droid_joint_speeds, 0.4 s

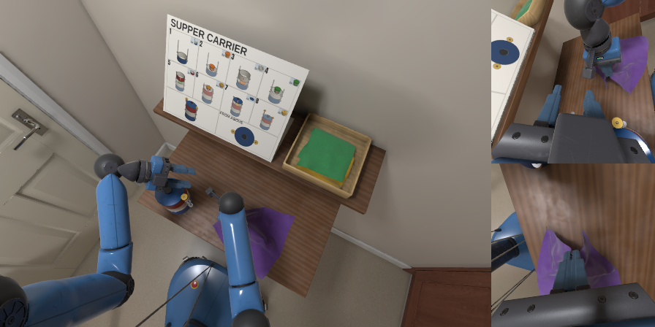R joints -38 14 82 4 -91 128, 437 79 119, 3 10 -99, 100 0 3, 2. L joints 32 -4 120 60 -104 -117, 446 222 313, 45 -71 -54, -77 0 -64, 39. Torso joints 825. Base. Camera 293 -52 1037, 36 17 -92, 47 -88 2

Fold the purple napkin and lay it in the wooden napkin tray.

[0.00, 0.00, 0.02, 0.00, -0.02, 0.00, 0.97, 0.00, 0.01, 0.01, 0.00, -0.01, 0.02, 0.58, 0.021, 0.000, 0.000, 0.000]
